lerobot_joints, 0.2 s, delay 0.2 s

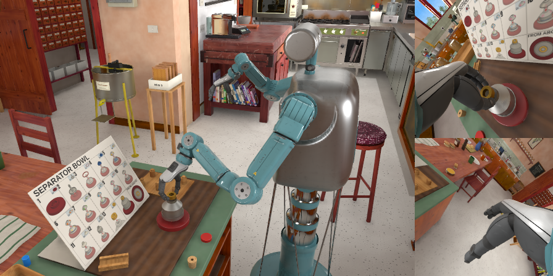R joints 56 37 -31 120 42 -109 44, 487 -220 1130, 0 0 -100, 100 0 0, 96, tips 15 -12 123, 21 106 124, 4 106 125. L joints 25 30 -17 107 -2 -109 73, 469 374 940, 0 0 -100, -45 -89 0, 32, tips 15 -22 124, 21 -69 125, 4 -69 125. Torso joints 379. Base. Camera -87 1302 1697, 36 -83 -44, -92 -39 -1
{"right_j1.pos": 56.5, "right_j2.pos": 36.9, "right_j3.pos": -31.2, "right_j4.pos": 120.5, "right_j5.pos": 42.0, "right_j6.pos": -109.0, "right_j7.pos": 44.3, "right_grip.pos": 100, "right_thumb_x.pos": 15.0, "right_thumb_y.pos": -12.0, "right_thumb_z.pos": 123.1, "right_index_x.pos": 21.2, "right_index_y.pos": 105.6, "right_index_z.pos": 124.3, "right_middle_x.pos": 4.0, "right_middle_y.pos": 106.3, "right_middle_z.pos": 125.3, "left_j1.pos": 24.5, "left_j2.pos": 30.2, "left_j3.pos": -17.2, "left_j4.pos": 106.9, "left_j5.pos": -2.1, "left_j6.pos": -108.8, "left_j7.pos": 73.3, "left_grip.pos": 34, "left_thumb_x.pos": 15.4, "left_thumb_y.pos": -21.5, "left_thumb_z.pos": 124.2, "left_index_x.pos": 20.8, "left_index_y.pos": -68.7, "left_index_z.pos": 125.4, "left_middle_x.pos": 3.8, "left_middle_y.pos": -69.1, "left_middle_z.pos": 125.0, "t1.pos": 379.2, "forward.pos": 0.0, "left.pos": 0.0, "turn_left.pos": 0.0}

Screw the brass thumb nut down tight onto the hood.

{"right_j1.pos": 56.5, "right_j2.pos": 36.9, "right_j3.pos": -31.2, "right_j4.pos": 120.4, "right_j5.pos": 42.0, "right_j6.pos": -109.0, "right_j7.pos": 44.3, "right_grip.pos": 100, "right_thumb_x.pos": 15.0, "right_thumb_y.pos": -12.0, "right_thumb_z.pos": 123.1, "right_index_x.pos": 21.2, "right_index_y.pos": 105.6, "right_index_z.pos": 124.3, "right_middle_x.pos": 4.0, "right_middle_y.pos": 106.3, "right_middle_z.pos": 125.3, "left_j1.pos": 16.5, "left_j2.pos": 41.1, "left_j3.pos": -13.5, "left_j4.pos": 113.4, "left_j5.pos": 14.8, "left_j6.pos": -88.7, "left_j7.pos": 52.8, "left_grip.pos": 17, "left_thumb_x.pos": 15.8, "left_thumb_y.pos": -28.0, "left_thumb_z.pos": 123.2, "left_index_x.pos": 20.7, "left_index_y.pos": -63.6, "left_index_z.pos": 124.7, "left_middle_x.pos": 4.2, "left_middle_y.pos": -66.2, "left_middle_z.pos": 124.7, "t1.pos": 379.2, "forward.pos": 0.0, "left.pos": 0.0, "turn_left.pos": 0.0}
